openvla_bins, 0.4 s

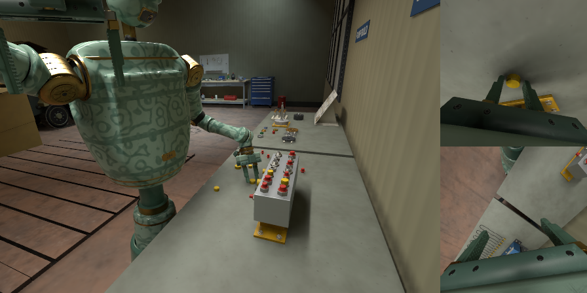R -201 -89 301, 4 94 34, 88 -19 43, 110. L 153 155 1062, 19 98 -6, 92 -16 36, 39. Base. Camera 1395, -4 -94 -34

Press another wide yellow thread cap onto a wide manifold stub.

128 128 128 128 128 128 255 128 128 128 128 127 127 1 128 128 128
